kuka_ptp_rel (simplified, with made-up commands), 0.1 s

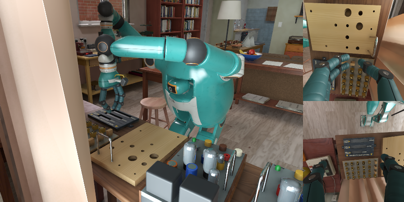R joints 20 128 37 111 133 -98 -46, 361 -300 320, 0 0 -100, 0 100 0, 126, tips 0 -75 146, 12 74 147, -12 74 147. L joints 132 30 -88 56 -67 94 58, 577 -12 196, -6 0 -100, 100 8 -6, 20, tips 0 19 146, 12 -17 146, -12 -17 146. Torso joints 386. Base. Camera 1056 603 520, -70 -61 -36, -66 75 1

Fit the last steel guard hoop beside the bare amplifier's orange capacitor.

L: PTP_REL {A1 0.01, A2 0.02, A3 0.00, A4 0.06, A5 0.00, A6 -0.01, A7 0.04}
L: GRIP(19.8)
SET_base({forward 15.0, left 6.0, turn_left -0.01})
